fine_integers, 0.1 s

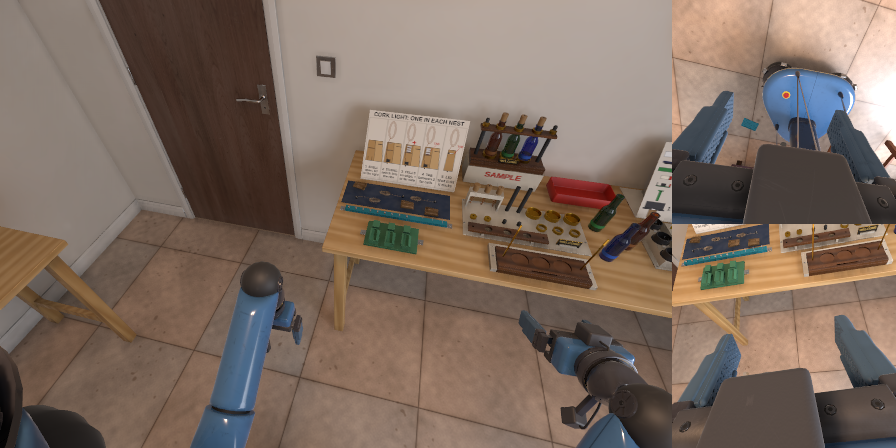R 452 -328 406, 82 0 -57, 0 -100 0, 94. L 427 216 214, 0 0 -100, 0 -100 0, 94. Base. Camera 108 14 969, 67 12 -73, 18 -98 0
45186,-32819,40618,-27859,20,-14505,9400,42663,21554,21419,-31412,0,-3,9400,0,0,0

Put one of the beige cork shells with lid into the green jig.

45259,-32785,40599,-27865,18,-14497,9400,42726,21584,21386,-31415,0,5,9400,2795,-999,-16
